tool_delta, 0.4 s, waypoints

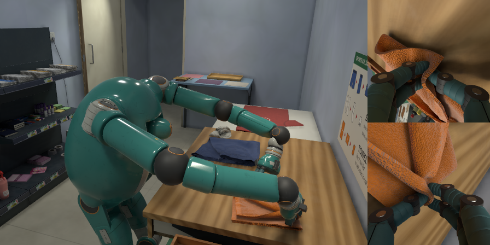R 372 579 806, 43 70 57, 42 -71 56, 0, tips 0 -9 145, 12 6 147, -12 4 147. L 290 590 929, -36 79 -50, 86 49 15, 0, tips 0 6 143, 12 -6 145, -12 -6 145. Base. Camera 1476, 1 33 94, 100 -3 0

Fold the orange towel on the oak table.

R500500500t500526484i500479488m500480489 L498495495495502500500t500481489i500515492m500515492 B500500500
